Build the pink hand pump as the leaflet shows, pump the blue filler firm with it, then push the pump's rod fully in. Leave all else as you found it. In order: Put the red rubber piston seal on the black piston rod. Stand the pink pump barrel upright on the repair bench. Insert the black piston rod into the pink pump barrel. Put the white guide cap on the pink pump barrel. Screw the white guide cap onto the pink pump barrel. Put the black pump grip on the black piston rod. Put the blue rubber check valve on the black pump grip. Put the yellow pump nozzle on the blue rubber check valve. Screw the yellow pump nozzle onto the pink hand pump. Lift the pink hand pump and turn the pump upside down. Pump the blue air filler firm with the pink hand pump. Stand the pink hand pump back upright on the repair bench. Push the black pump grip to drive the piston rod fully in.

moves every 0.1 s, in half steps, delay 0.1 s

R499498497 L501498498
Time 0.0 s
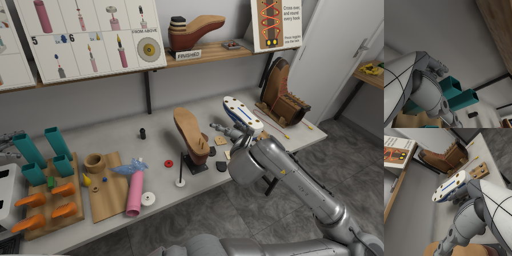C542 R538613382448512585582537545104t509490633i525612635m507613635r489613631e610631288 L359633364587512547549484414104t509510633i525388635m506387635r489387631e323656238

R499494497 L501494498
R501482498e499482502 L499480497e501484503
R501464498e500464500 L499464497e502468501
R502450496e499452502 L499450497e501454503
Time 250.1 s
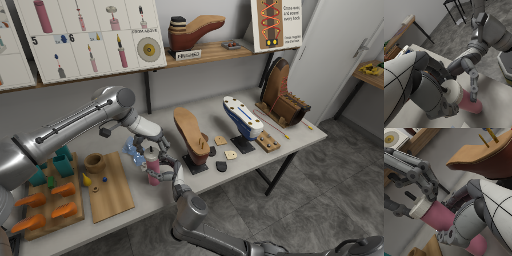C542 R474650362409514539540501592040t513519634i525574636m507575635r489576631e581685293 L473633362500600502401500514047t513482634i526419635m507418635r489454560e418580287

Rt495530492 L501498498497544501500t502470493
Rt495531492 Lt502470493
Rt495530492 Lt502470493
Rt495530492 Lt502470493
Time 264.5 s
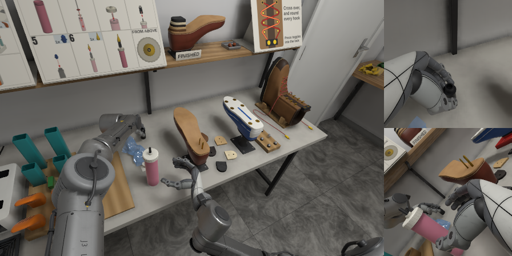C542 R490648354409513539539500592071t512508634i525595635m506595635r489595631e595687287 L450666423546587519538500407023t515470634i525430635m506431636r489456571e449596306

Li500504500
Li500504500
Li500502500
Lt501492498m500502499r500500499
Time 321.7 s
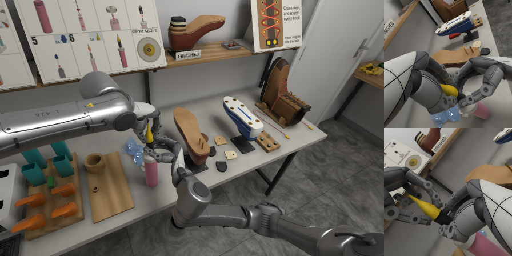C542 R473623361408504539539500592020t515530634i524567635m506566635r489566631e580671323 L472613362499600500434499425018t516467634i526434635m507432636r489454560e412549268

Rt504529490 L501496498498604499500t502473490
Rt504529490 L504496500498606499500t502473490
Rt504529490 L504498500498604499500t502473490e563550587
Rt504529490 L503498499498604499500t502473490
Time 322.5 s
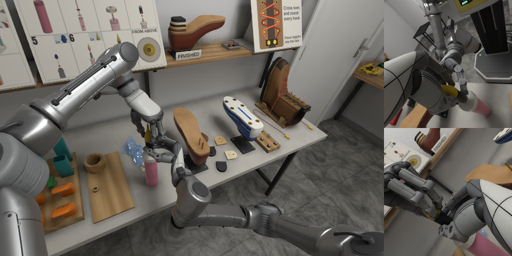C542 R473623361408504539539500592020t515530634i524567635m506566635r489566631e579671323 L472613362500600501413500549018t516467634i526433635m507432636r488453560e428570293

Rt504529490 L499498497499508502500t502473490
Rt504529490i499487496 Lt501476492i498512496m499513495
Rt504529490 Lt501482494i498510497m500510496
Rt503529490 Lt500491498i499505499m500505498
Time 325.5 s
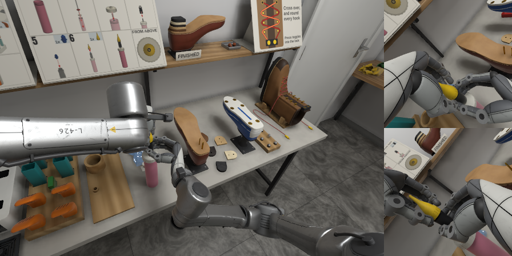C542 R473623361408504539539500592020t515530634i525567635m506566635r489566631e579671323 L472613361501600499515499401035t514475634i526424635m507424635r489456571e420538269

Rt503529490 L503496499501396503500e591470560
Rt503529490 L503498499498398504500
Rt503529490 L503496499498412504500
Rt503529490 L503498499498428504500t500499500i500501500m500501500
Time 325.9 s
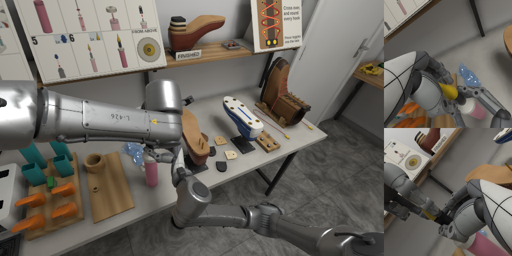C542 R473623361408504539539500592020t515530634i525567635m506566635r489566631e579671323 L472613362501600500578499437035t514475634i526424635m507424635r489456571e437532280

Rt503529490 L502498496500454504500t501496500i500504500m500505500
Rt503529490 L502498496501478503500
Rt503529490 Lt501496500i500504500m500505500
Rt503529490 L499498497t500497500i500504500m500505500
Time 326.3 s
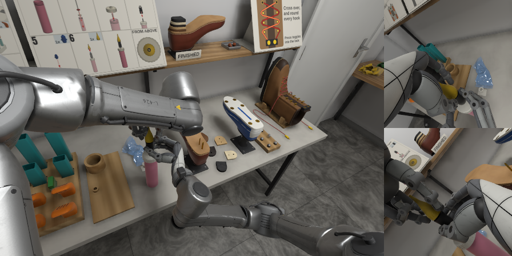C542 R473623361408503539539500592020t515530634i525567635m506566635r489566631e579671323 L472613362500600500595500468028t515472634i526427635m507427635r489456571e446532286

Rt503529490 Lt500497500i500504500m500505500
Rt503529490 Lt500497500i500504500m500500499
Rt503529490 Lt500501500i500505500m500499499
Rt503529490 L501498498500518500500t500498500i500501500m500503499e492498494
Rt503529490 L501498498500540500500t501487497i499506498m500509498r500500498
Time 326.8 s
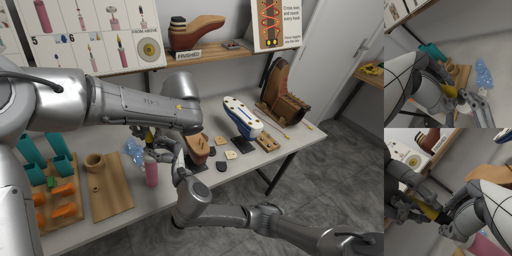C542 R473623361408503539539500592020t515530634i525567635m506566635r489566631e580671323 L472613362500600500595500468023t515470634i526432636m507429635r489456571e445531285

Rt503529490 L500498496500568500500t502479494i498509497m500512497r500500497
Rt503529490 L498500495500590500500t502476492i498511496m499512495r500500497
Rt503529490 L498500495499602497500t502474491i498511496m499513495r500500497e408524446
Rt503529490 L499498497499606497500t502474491i498512496m499514494r500500497
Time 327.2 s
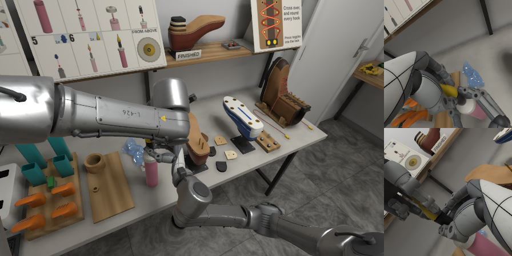C542 R473623361408503539539500592020t515530634i525567635m506566635r489566631e580671323 L472613362499600500573500431019t516468634i525433635m507432635r489456568e436532280

Rt503529490 L500498496501606498500t502474491r500500497e419534447
Rt503529490 L499498497501604498500t502474490r500499497
Rt503529490 L499498497502600496500t502474490r500499497
Rt503529490r499497499 L499498497502594496500t502475491r500499497
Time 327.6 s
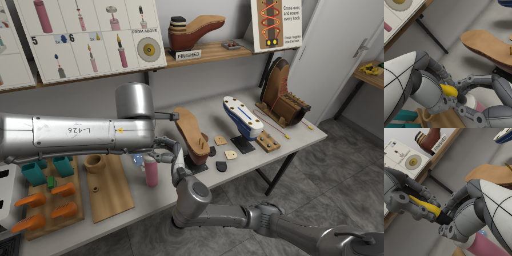C542 R473623361408504539539500592020t515530634i525567635m506566635r489566631e580671323 L472613362498600499506499400018t516467634i525433635m506432635r489456565e420538269

Rt503529490 L500498500502590496500t502475491r500499497
Rt503529490 L502498501501588498500t502475491e465580514
Rt503529490 L502498501501590498500t502475491r500499498e465612532
Rt503529490 L498500499499596497500t502475491r500499499
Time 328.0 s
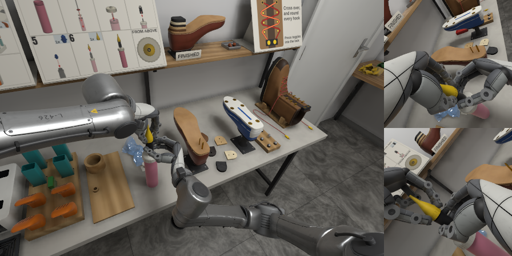C542 R473623361408504539539500592020t515530634i525567636m506566635r488566631e579671323 L472613362499600500444499417018t516467634i525433635m506432635r489455561e413547267

Rt502529490 L498498499499602497500t501475491
Rt502529490 L503498499498604499500t501475491
Rt502529490 L504498500498606499500t501475491e558556584
Rt502529490 L504498500498606499500t501475491
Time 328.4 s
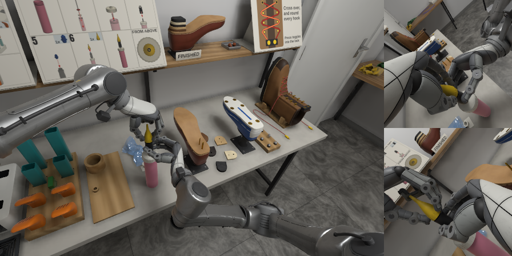C542 R473623361408504539539500592020t515530634i525567636m506566635r488566631e579671323 L471613362499600501404499473018t516467634i525433635m506432635r489454560e413566278

Rt502529490 L503498499497600501500t501475491e588522585
Rt502529490i498486495 L503500499497584501500t501475491e586504571
Rt502529490 L503498499497564501500t501475491
Rt502529490 L503498499497534501500t501475491
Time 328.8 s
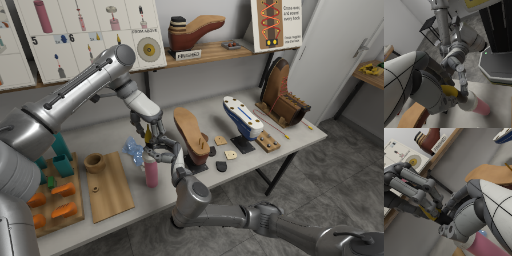C542 R473623361408504539539500592020t515530634i525567636m506566635r488566631e579671323 L472613362500600501409500541018t516467634i525433635m506432635r489454560e427570293

Rt502529490i499486495 L501498498499512502500t501475491
Rt502529490 Lt501475491
Rt502529490 Lt500475491
Rt502529490 Lt500475491
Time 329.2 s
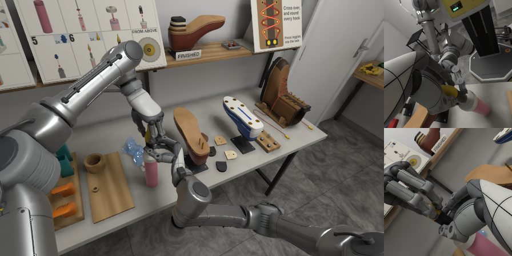C542 R473623361408504539539500592020t515530634i525567635m506566635r488566631e579671323 L472613362500600500416500554018t516467634i525433635m506432635r489454560e432571296

Rt502529490 Lt500487496i499506498m500507497
Rt502529490 Lt500499500i500501500m500501500
Rt502529490r501498499 Lt500501500i500499500m500499500
Rt502529490
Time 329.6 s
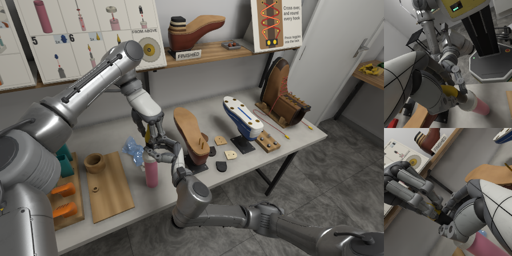C542 R473623361408504539539500592020t515530634i525567635m506566635r488566631e579671323 L472613362500600500416500554020t516468634i525432635m506431636r489454560e432570296

Rt502529490 Lt500500499i500499500m500499500
Rt501529490 Lt500501500
Rt501529490 Lt499504500i499496500m500496500
Rt501529490
Rt501529490 Lt500502500
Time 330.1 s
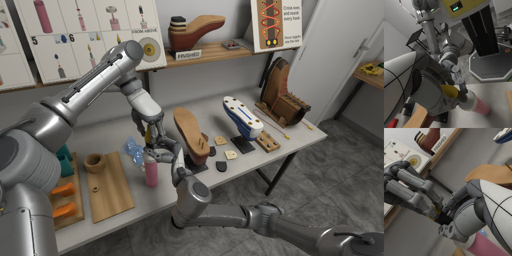C542 R473623361408504539539500592020t515530634i525567635m506566635r489566631e579671323 L472613362500600500416500554025t515470634i526429636m506429636r489454560e432570296

Rt501529490 Li500499500r500501503
Rt501529490r500498500 L502498496500490500500t500502500i501497500m500497500r500501506
Rt501529490 L502498496500470500500r500501506
Rt501529490 L500500496500442500500m501498500r500501506e450490461
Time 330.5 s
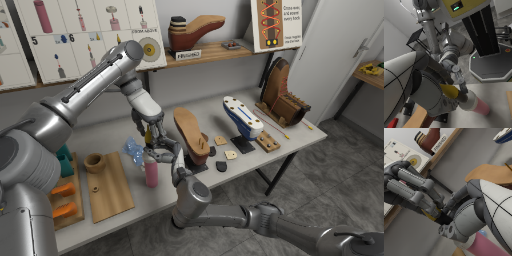C542 R473623361408503539539500592020t515530634i525567635m506566635r489566631e579671323 L472613362500600500415500552031t515473634i525426636m506426636r489455563e432570296

Rt501529490r500497499 L497500496500418500500r500501505
Rt501529490 L500496496500402500500r500501504
Rt501529490 L502496496503396499500e432462420
Rt501529490 L502496496503396499500
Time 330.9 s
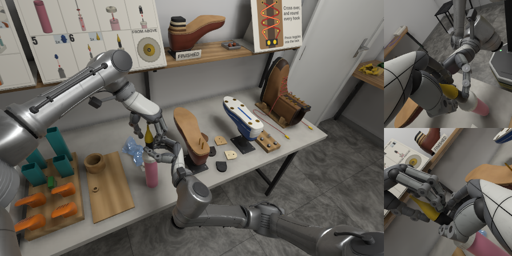C542 R473623361408504539539500592020t515530634i525567635m506566635r489566631e580671323 L472613362498600499400498502034t514474634i526424636m507424636r489456570e419567285

Rt501529490 L502496496504398497500r500500501
Rt501529490 L504498497504400497500e487422439
Rt501529490 L504498497503406499500
Rt501529490 L504496497503412499500
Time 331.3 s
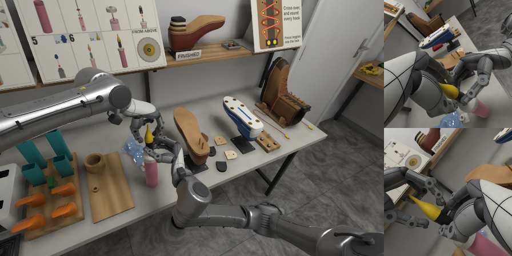C542 R473623361408504539539500592020t515530634i525567635m506566635r489566631e580671323 L472613362499600499425498434034t514475634i526424636m507424636r489456571e412553270

Rt501529490 L504498497504414500500
Rt501529490 L504498497504414502500
Rt501529490 L505498498502410501500
Rt501529490 L504498500502402501500
